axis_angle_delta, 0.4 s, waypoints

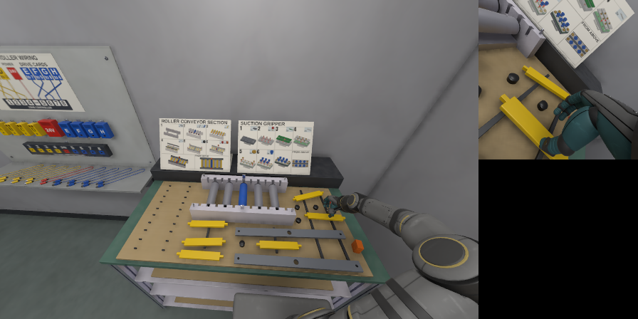R 504 -223 78, 0 0 -100, 100 -2 0, 42, tips 13 12 104, 18 66 105, 3 66 105. Base. Camera 26 163 715, 80 5 -60, 6 -100 0

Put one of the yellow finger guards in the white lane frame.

position: 0.1 0.0 -3.2; rotation: 0.50 0.11 -0.86 0.1; gripper: 3.9; thumb: 0.0 0.3 0.0; index: 0.0 -0.2 0.0; middle: 0.0 -0.2 0.0
base: 0.0 0.0 0.0
